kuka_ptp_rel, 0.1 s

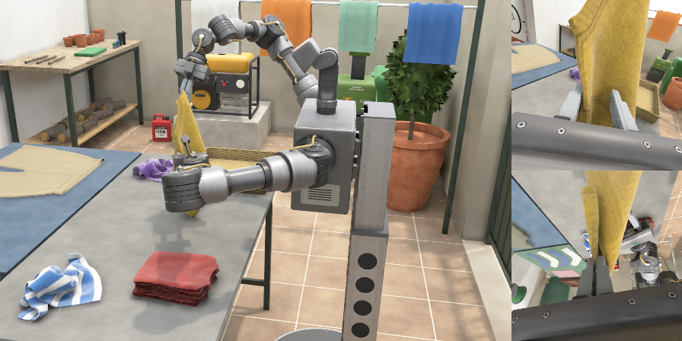R joints 142 24 -112 94 -45 40 -83, 538 -56 465, 22 52 -83, -97 11 -19, 3. L joints 92 43 -108 128 10 -20 82, 512 10 280, 43 -90 -12, -90 -43 -1, 40. Torso joints 687. Base. Camera -21 1690 923, 16 -92 -37, -98 -18 1

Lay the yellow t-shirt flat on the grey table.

R: GRIP(0.0)
L: PTP_REL {A1 0.22, A2 0.26, A3 -0.32, A4 0.18, A5 0.19, A6 0.12, A7 -0.03}
